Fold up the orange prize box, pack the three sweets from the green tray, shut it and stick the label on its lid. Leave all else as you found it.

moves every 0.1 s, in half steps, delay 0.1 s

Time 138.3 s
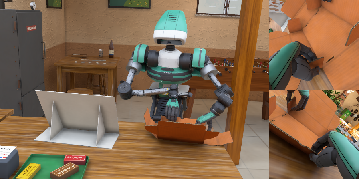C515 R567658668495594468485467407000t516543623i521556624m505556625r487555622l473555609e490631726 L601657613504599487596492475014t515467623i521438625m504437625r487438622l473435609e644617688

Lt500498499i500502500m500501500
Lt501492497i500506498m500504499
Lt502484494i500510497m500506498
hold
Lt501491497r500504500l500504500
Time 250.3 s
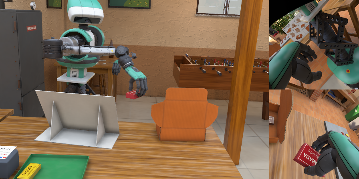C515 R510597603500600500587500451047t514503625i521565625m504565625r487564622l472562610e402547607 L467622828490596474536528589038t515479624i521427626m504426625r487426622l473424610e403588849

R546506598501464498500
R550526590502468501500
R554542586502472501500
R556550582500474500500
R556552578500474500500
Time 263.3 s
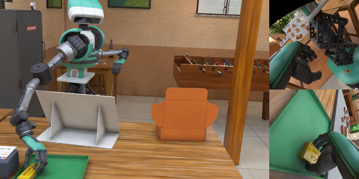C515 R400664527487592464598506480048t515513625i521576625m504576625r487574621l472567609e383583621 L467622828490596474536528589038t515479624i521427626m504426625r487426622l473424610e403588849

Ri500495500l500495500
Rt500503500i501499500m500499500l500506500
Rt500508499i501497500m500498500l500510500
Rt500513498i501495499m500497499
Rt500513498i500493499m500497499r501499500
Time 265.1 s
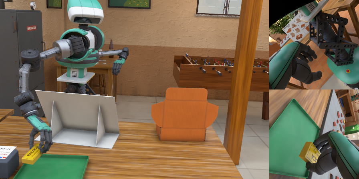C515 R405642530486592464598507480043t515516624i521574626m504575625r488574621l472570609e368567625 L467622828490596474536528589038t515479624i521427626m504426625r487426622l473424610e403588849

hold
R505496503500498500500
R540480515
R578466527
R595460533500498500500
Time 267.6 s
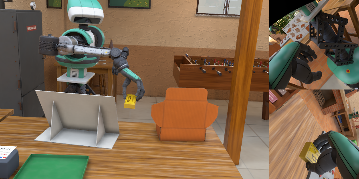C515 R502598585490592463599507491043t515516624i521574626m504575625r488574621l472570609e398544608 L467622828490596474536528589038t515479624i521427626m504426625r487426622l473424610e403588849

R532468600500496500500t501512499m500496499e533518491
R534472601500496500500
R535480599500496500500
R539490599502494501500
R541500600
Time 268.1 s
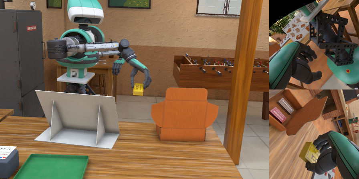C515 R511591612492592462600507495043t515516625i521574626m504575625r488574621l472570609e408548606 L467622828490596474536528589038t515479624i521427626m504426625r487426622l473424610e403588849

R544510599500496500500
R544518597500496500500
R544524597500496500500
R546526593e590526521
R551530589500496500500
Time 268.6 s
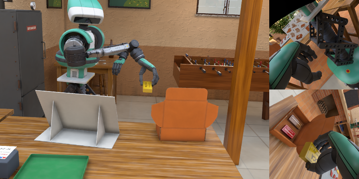C515 R523595639493592463600507499043t515516625i521574626m504575625r488574621l472570609e430555607 L467622828490596474536528589038t515479624i521427626m504426625r487426622l473424610e403588849

R557536581
R566550561500496500500
R577556539
R581564512501498498500
R580568490
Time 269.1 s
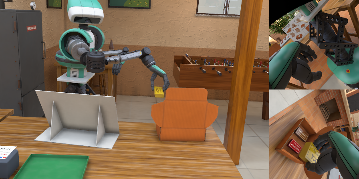C515 R541608656493592462600508501043t516516625i521574626m504575625r488574621l472570609e453564617 L467622828490596474536528589038t515479624i521427626m504426625r487426622l473424610e403588849

R580570476e537522533
R579568474e538518536
R580566472e540520541
R580568472499498497500e541522549
R581568470
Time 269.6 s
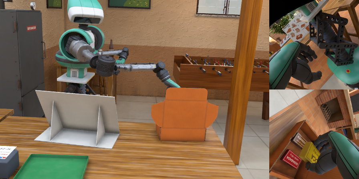C515 R563627650493592463600508501043t516516625i521574626m504575625r488574621l472570609e465570628 L467622828490596474536528589038t515479624i521427626m504426625r487426622l473424610e403588849

R576562472501498498500
R546540482
hold
R501498494
hold
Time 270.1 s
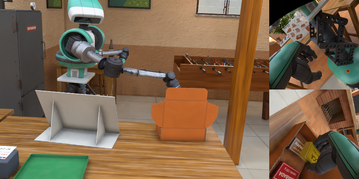C515 R576638647494593463600508503043t516516625i521574626m504575625r488574621l472570609e474574641 L467622828490596474536528589038t515479624i521427626m504426625r487426622l473424610e403588849

R499504497
R501534498
R501564498498500499500
R500572500
R500566500
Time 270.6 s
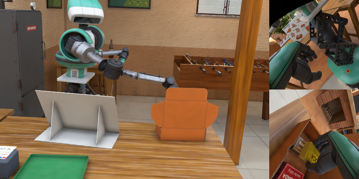C515 R575647646494592462600507502043t516516625i521574626m504575625r488574621l472570609e474577643 L467622828490596474536528589038t515479624i521427626m504426625r487426622l473424610e403588849

R500550500
R500536500500500500500t500509499i500494499m500497499
R500518500t500503500i500498500m500499500
Rt500499500i500501500m500501500r500501500l500501500
Rt500499500i500501500m500502500r500502500l500502500
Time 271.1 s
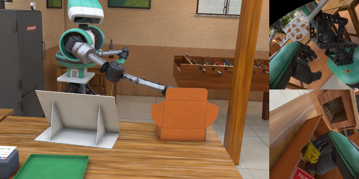C515 R576658646494592462600507502045t516515625i521575626m504575625r488574621l472570609e475582650 L467622828490596474536528589038t515479624i521427626m504426625r487426622l473424610e403588849

Rt500498500i500502500m500502500r500503500l500503500
Rt500498500i500502500m500503500r500503500l500503500
Rt500495500i500507500m500506500r500506500l500507500
Rt500495500i500508500m500507500r500508500l500513500
hold
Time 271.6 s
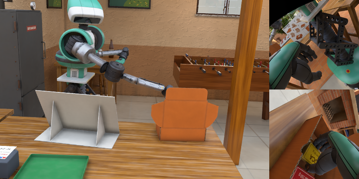C515 R575658646494592462600507502054t516511625i521580626m504580625r488579621l472577609e475582650 L467622828490596474536528589038t515479624i521427626m504426625r487426622l473424610e403588849

hold
Rt500501500
Ri500500499
hold
hold
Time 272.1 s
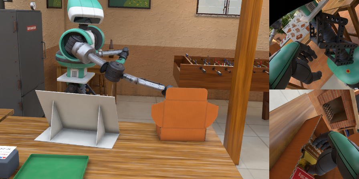C515 R575658646494592462600507502060t515509625i521584625m504584625r488584621l472586609e475582650 L467622828490596474536528589038t515479624i521427626m504426625r487426622l473424610e403588849

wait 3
R499500502
hold
R500500500
hold
hold
R500500500
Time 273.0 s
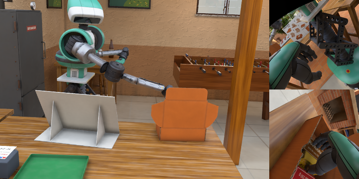C515 R575658646494592462600507502060t515510625i521584625m504584625r488584621l472586609e475582650 L467622828490596474536528589038t515479624i521427626m504426625r487426622l473424610e403588849

R502502501
R509502500
R517502502
R521502501
R520502501i501501501
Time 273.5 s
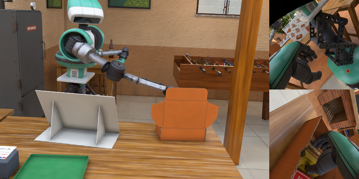C515 R578658646494593462600507502059t515510625i520582625m504584625r488584621l472586609e477582654 L467622828490596474536528589038t515479624i521427626m504426625r487426622l473424610e403588849

Ri501502501
R504502500i501503501
Rt500503499
Ri501504500
R500496500i501505500 L504498500500498500500
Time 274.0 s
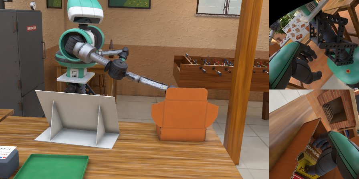C515 R580658646495592462600507502060t515508624i521581626m504584625r488584621l472586609e480581660 L467622828490596474536528589038t515479624i521427626m504426625r487426622l473424610e403588849

R495466502t500504500 L520492505498488504500e506488510
R489430504i500501500 L533484509498476508500e513474519
R480412508504500500500t500501501i499499500e476468417 L540480513497468510500e516466523
R472408522509498500500t500501500i499500500m500499500r500499500l500499500e475466423 L544478515497466510500e515466520
R462414537513496500500m500499500r500498500e470472432 L546478515498466508500e515474516
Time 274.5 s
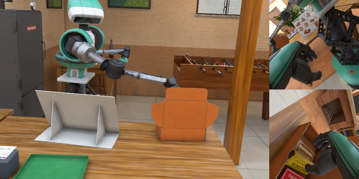C515 R577643648495593464600506503058t515511624i521585626m504584625r488584621l472586609e476577647 L475618830489595471517531594038t515479624i521427626m504426625r487426622l473424610e406584852

R457426553521494499500t500505500i500499500r500496500l500497500 L546480515498464508500e514486509
R453436562525492499500t500502500i500498500m500497500 L547480514497464510500
R450444567527492500500t500502500i500496500m500496500r500497500l500497500 L546478511499464511500
R451446570527492500500t500501500i500496500m500496500r500498500l500498500 L544478510500466509500
R451446570527492500500t500502500i500496500m500496500r500497500l500497500 L545478508498466508500t500498500i500502500m500502500r500501500
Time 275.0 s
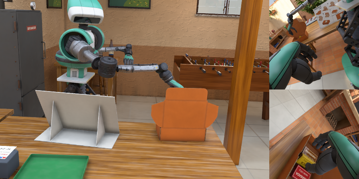C515 R566625665499599483599503510052t515514624i521583626m504580625r488580621l472582609e467572631 L487612834490593466482532593038t515479624i521427626m504426625r487426622l473424610e410579855

R449446569529492499500t500503500i500496500m500497500 L544478506498464508500r500502500l499502500
R449448569529492499500t499500500i500499500m500499500r500497500l500497500 L541478502498464508500t500499500
R449448569528492498500t500505500i500497500m500498500r500497500l500497500 L539478497498464508500e498492504
R451448570527492500500t500502500i500496500m500496500l500497500 L538478494497464510500
R451448570529492500500t500504500i500495500r499497500l501497500e485492484 L536478491497466510500
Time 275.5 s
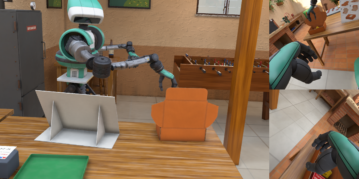C515 R552611684502600508598497518045t515518624i521578626m504576625r488576621l472578609e460571624 L499606834494592461450531581035t515478624i521429626m504428625r487428622l472426610e412578856

R452448568529492499500i500498500m500499500r499496500l501496500 L537478489498466508500
R452448568528492498500t500499500i500498500m500499500r500500501l500499500 L535478488498464508500
R451448570528492498500t500499500r500497500l500497500 L533476483498464508500
R451450570527492500500t500504499i500496499m500498499r500497500 L530478479498464508500
R452452568527492500500t500503500i500496500m500497500 L529478476498464508500e492486503
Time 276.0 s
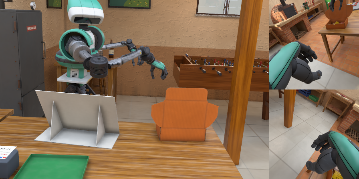C515 R539597704502594534597489523040t515519624i521574626m504573625r487572622l472574609e457571621 L509600830499591458424527559035t515478624i521429626m504428625r487428622l472426610e411578856

R467466546519494498500t500505500i500496500m500496500l500499500 L529478476497464510500e496484505
R486486520t500502500i500499500m500499500 L530476474499464511500t500499500i500502500m500501500r500501500l500501500
Rt500499500i500499500 L528478474497464510500t500497500r500502500l500502500
Rt500501500i500499500m500499500 L529476472498464508500t500499500r500501500l501500500
Rt500505500i500496500m500498500 L528478474498464508500t500499500m500501500l500501500
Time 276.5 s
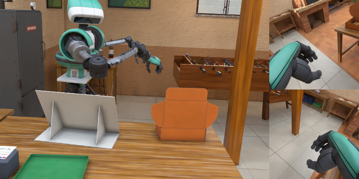C515 R534591713502590544596486525033t515523624i521570625m504571625r487570621l472572609e456571621 L517594824505590457406519530032t515477624i521430626m504429625r487429622l472427610e411574858

Rt501510499i500494499m500497500 L528478474497466510500
Rt499500500i500501500m499500500 L520484481497476505500
Rt499497500m500501500 L508492493
hold
hold
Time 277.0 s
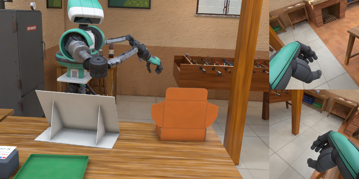C515 R534591713502590544596486525028t515526624i521569625m504569625r487570621l472572609e456571621 L523590819509590457401514510031t515476624i521431626m504430625r487429622l472427610e413570859

L500500500
B501501498
R501500498502500501500 B502504493
B504509486
R501500503 B506513479
B508516473
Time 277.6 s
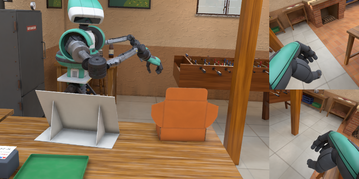C515 R534591711502590544596486523030t515525624i521570625m504570625r487570621l472572609e455571622 L525590818508590457402514512031t515476624i521431626m504430625r487429622l472427610e417570861

B510519467
B512523460
B514526454
B515529449
B517532444
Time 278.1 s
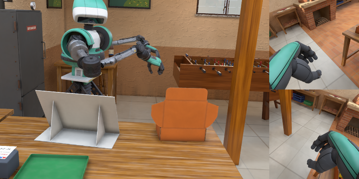C515 R537591706508590544599486509030t515525624i521570625m504570625r487570621l472572609e446571628 L542590813502590456404514525031t515476624i521431626m504430625r487429622l472427610e441570870

B519536439
B521538434
B522540430
B523541427
B524543424
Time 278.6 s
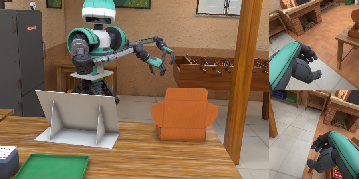C515 R540591696519590540598486486030t515525624i521570625m504570625r487570621l472572609e433571641 L571590798491590457413514547031t515476624i521431626m504430625r487429622l472427610e486570878

B525545421
B526546419
B526547418
B527547417
B527547416
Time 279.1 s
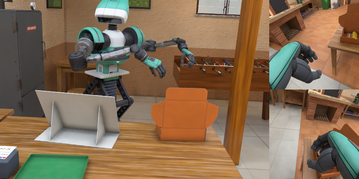C515 R540591683530590533589486457030t515525624i521570625m504570625r487570621l472572609e422571662 L600590771479590461431514571031t515476624i521431626m504430625r487429622l472427610e542570872

B527547416
B527547416
B527547418
B526546420
B524544422
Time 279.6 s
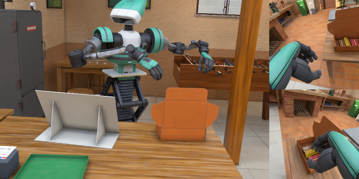C515 R536591668539590522571486431030t515525624i521570625m504570625r487570621l472572609e417571686 L621590733468590470457514589031t515476624i521431626m504430625r487429622l472427610e598570847

B524543424
B523541427
B521539431
B520537435
B519535440
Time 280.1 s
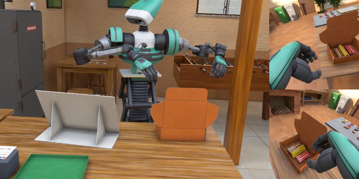C515 R529591657543590510549486414030t515525624i521570625m504570625r487570621l472572609e420571708 L628590696461590480484514598031t515476624i521431626m504430625r487429622l472427610e638570812

B517532445
B515528450
B513525456
B511522462
L497498501500498500500 B509519468
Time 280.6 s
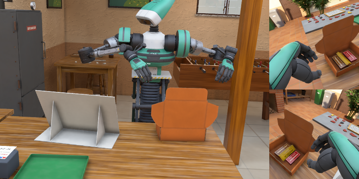C515 R522591651544590501531486406030t515525624i521570625m504570625r487570621l472572609e425571723 L627591669457590489504514599031t515476624i521431626m504430625r487429622l472427610e660570780

L499498502 B508515474
B506512480
B504508487
B501504494
hold
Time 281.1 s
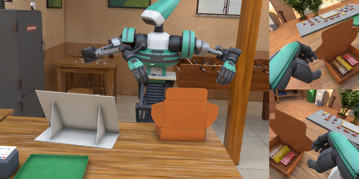C515 R518591649544590497522486403030t515525624i521570625m504570625r487570621l472572609e429571729 L625591656457590493512514598031t515476624i521431626m504430625r487429622l472427610e668570765

hold
hold
hold
R501500498
hold
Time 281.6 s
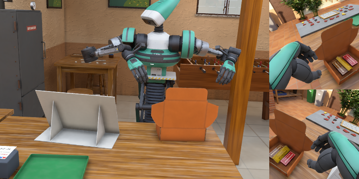C515 R518591649544590497522486403030t515525624i521570625m504570625r487570621l472572609e429571729 L624590657457590492512514598031t515476624i521431626m504430625r487429622l472427610e668570765

hold
hold
E503500
E520498
E550494
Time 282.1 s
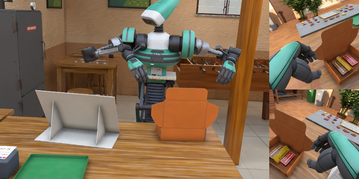C515 R518591649544590497522486403030t515525624i521570625m504570625r487570621l472572609e429571729 L625590657457590492512514598031t515476624i521431626m504430625r487429622l472427610e668570765

E584490
E614487
E633484
E640483
E634484
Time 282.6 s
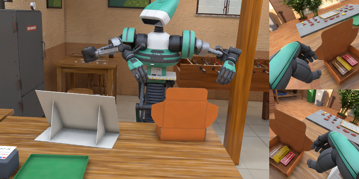C515 R518591649544590497522486403030t515525624i521570625m504570625r487570621l472572609e429571729 L625590657457590492512514598031t515476624i521431626m504430625r487429622l472427610e668570765

E614487
E583491
E548495
hold
hold
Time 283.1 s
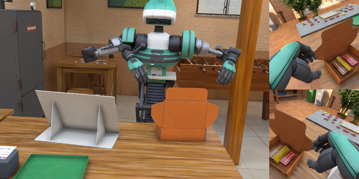C515 R518591649544590497522486403030t515525624i521570625m504570625r487570621l472572609e429571729 L625590657457590492512514598031t515476624i521431626m504430625r487429622l472427610e668570765

hold
hold
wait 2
R500502500 L500502500
R500512500e504526500 L500512500e493534495
R500526500e508552497 L500526498e487570489
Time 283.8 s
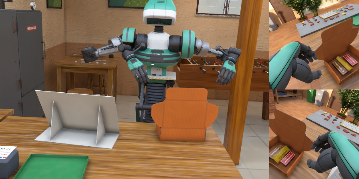C515 R518591649544590497522486403030t515525624i521570625m504570625r487570621l472572609e429571729 L625591657457590492512514598031t515476624i521431626m504430625r487429622l472427610e668570765

R500544500502500500500e508568495 L498540498e482590486
R500552498e508574495 L498550498e480594486
R500556498e508576497 L500554498e479594488
R500546500e506566495 L500546498500500500500e483580488
R500538500e503556494 L500538500e487568487
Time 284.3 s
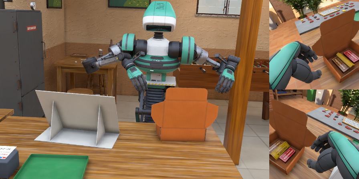C515 R518605649544590498522487403030t515525624i521570625m504570625r487570621l472572609e431589729 L625604656457590493512514598031t515476624i521431626m504430625r487429622l472427610e663593762

R500538500e503556494 L500538500e487568487
R500540500e503558494 L500538500e485568488
R500538500e503556492 L500538500e485566488
R500538502e503558492 L500536500e482568486
R500532502e505560489 L500532500e482570484
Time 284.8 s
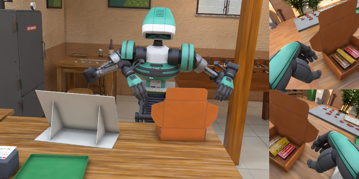C515 R518616649544590498522487403030t515525624i521570625m504570625r487570621l472572609e431605727 L625615656457590493512514598031t515476624i521431626m504430625r487429622l472427610e659612759

R502518502e507554487 L500520502e486562481
Re507532491 L500504502e488538485
R500496502498500500500 L500496500498500500500
hold
hold
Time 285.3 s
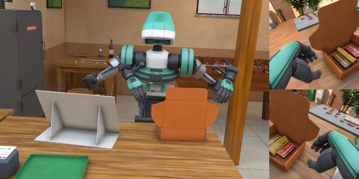C515 R518619649544590497522486403030t515525624i521570625m504570625r487570621l472572609e433616725 L625618656456590492512515598031t515476624i521431626m504430625r487429622l472427610e656625755

hold
hold
R500502498 Le489518489
Le476534478
Le469538473
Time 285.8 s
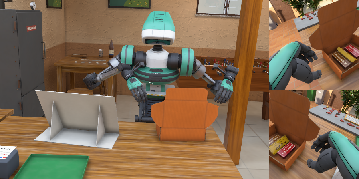C515 R518619649544590497522486403030t515525624i521570625m504570625r487570621l472572609e433616725 L625618657456590492512515598031t515476624i521431626m504430625r487429622l472427610e655626754

Le473530477
L500500500
hold
hold
B500501498
B502505488
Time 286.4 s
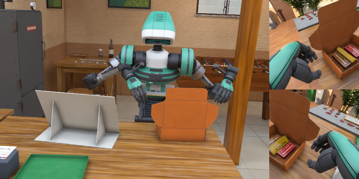C515 R518619649544590497522486403030t515525624i521570625m504570625r487570621l472572609e433616725 L625618657456590492513514598031t515476624i521431626m504430625r487429622l472427610e650632750

B504512473
B506516463
B505514466
B503508482
hold
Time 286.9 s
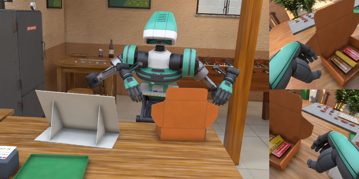C515 R513619649544590493513486402030t515525624i521570625m504570625r487570621l472572609e435616733 L620619646456590497522514597031t515476624i521431626m504430625r487429622l472427610e653632737

hold
hold
hold
hold
R504504460505502487500 L500470469503490505500
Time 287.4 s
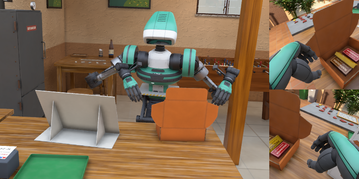C515 R512619649544590492512486402030t515525624i521570625m504570625r487570621l472572609e435616734 L619618646456590497522514596031t515476624i521431626m504430625r487429622l472427610e653632736

R504508422511502473500t500497500i500503500m500503500r500503500l500502500 L498436441504478509500
R505512405512502471500 L497426427504474511500
R505512405512504471500m500502500l500502500 L493428428502474510500
R507512407512504469500 L476426436498476502500
R509508408510504469500t500497500i500502500m500502500r500502500l500503500 L458428447493480495500t500497500i500502500m500503500r500503500l500503500
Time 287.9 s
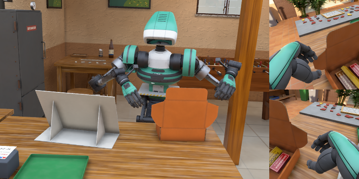C515 R514621631561579500508493401035t515522624i521572625m504572625r487573621l472574609e444619724 L618604631451587492504512599031t515476624i521431626m504430625r487429622l472427610e660620723

R516508419507504476500 L443440463489488488500t500496499i500503499m500501499e529408465
R524506430506502482500 L434452477486494482500t500498500i500502500m500502500r500502500
R530504439504502489500 L434464487486496481500
R534502450 L441474490488496484500e494458460
R536500460500502498500 L445478491489496488500e467516440
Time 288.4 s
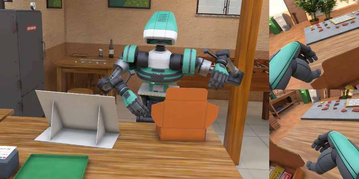C515 R520623610576565504506500400040t514519624i521574625m504574625r487575621l472577609e458618710 L604589621463591479495520598026t515474624i521433625m504432625r487432622l472430610e667594713

R537500464 L441478492490498490500e453532430
R527498474 L427484493492500489500
R512500489 L409494495494500493500
L397500497
L395506497
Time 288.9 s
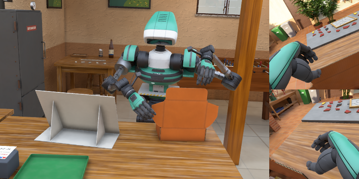C515 R528623602577564504505500400040t514519624i521574625m504574625r487575621l472577609e466615704 L587585618473592472495527596026t515474624i521433626m504432625r487432622l472430610e654600694

L422506498
L465502501
L496500501498500500500
hold
hold
